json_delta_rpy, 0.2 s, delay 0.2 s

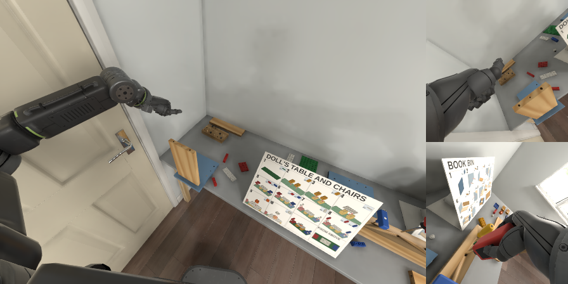R 380 -731 1027, 0 0 -100, -44 -90 0, 35, tips 17 16 104, 13 65 106, 2 63 108, -12 60 104, -24 71 92. L 556 237 1192, 0 0 -100, -90 44 0, 0, tips 62 -73 58, 17 -36 53, 4 -34 54, -8 -31 49, -18 -32 46. Base. Camera 133 8 1556, 68 8 -73, 12 -99 0

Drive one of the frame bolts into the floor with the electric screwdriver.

{"right": {"position": {"x": 40.8, "y": -1.9, "z": 17.4}, "rotation": {"roll": -0.4, "pitch": 0.0, "yaw": 7.6}, "grip": 0.25}, "left": {"position": {"x": -0.5, "y": -0.1, "z": 0.2}}}
